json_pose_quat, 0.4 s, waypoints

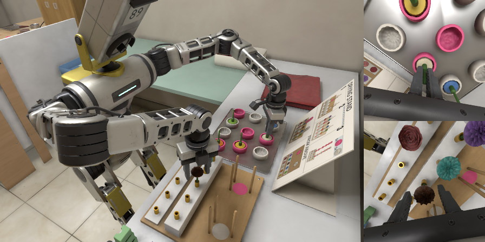R 383 -12 920, 0 0 -100, 57 82 0, 54. L 477 371 867, 0 0 -100, -56 83 0, 9. Base. Camera 655 -426 1489, -49 63 -60, 81 59 -4
{"right": {"position": [0.383, -0.012, 0.920], "rotation": [0.002, -0.299, -0.954, -0.001], "gripper": 0.054}, "left": {"position": [0.477, 0.371, 0.867], "rotation": [0.002, 0.295, -0.955, -0.001], "gripper": 0.009}, "base": [0.000, 0.000, 0.000]}

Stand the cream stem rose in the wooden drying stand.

{"right": {"position": [0.383, -0.012, 0.929], "rotation": [0.003, -0.299, -0.954, -0.002]}, "left": {"position": [0.477, 0.371, 0.877], "gripper": 0.006}}
